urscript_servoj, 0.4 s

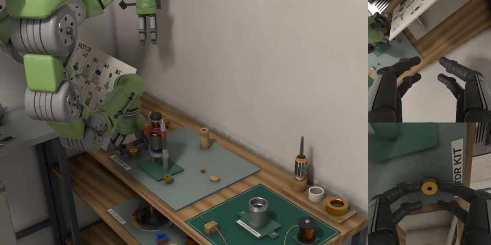R joints -36 -3 29 70 152 107 14, 416 80 23, 3 15 -99, -98 20 0, 24, tips 19 -20 131, 18 21 130, -18 20 131, -18 -21 130. L joints 3 25 76 13 119 150 -10, 607 225 335, 0 -1 -100, 58 81 0, 33, tips 18 25 146, 18 -24 146, -18 -25 147, -18 24 147. Torso joints 797. Base. Camera -329 -1300 927, 51 73 -46, 81 -59 -5
servoj([-0.6324, -0.0569, 0.5013, 1.2230, 2.6471, 1.8760, 0.2403]) # right
rq_move(206) # right
set_thumb([0.019, -0.020, 0.131]) # right
set_index([0.018, 0.021, 0.130]) # right
set_middle([-0.018, 0.020, 0.131]) # right
set_ring([-0.018, -0.021, 0.130]) # right
servoj([0.0524, 0.4386, 1.3249, 0.2226, 2.0710, 2.6145, -0.1773]) # left
rq_move(189) # left
set_thumb([0.018, 0.025, 0.146]) # left
set_index([0.018, -0.024, 0.146]) # left
set_middle([-0.018, -0.025, 0.147]) # left
set_ring([-0.018, 0.024, 0.147]) # left
set_torso([0.797])
set_base([0.000, 0.000, 0.0000])

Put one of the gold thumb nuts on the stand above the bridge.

rq_move(218) # right
set_thumb([0.019, -0.018, 0.130]) # right
set_index([0.018, 0.018, 0.131]) # right
set_middle([-0.018, 0.012, 0.131]) # right
set_ring([-0.018, -0.013, 0.130]) # right
set_index([0.018, -0.025, 0.146]) # left
set_middle([-0.018, -0.024, 0.147]) # left
set_ring([-0.018, 0.024, 0.146]) # left
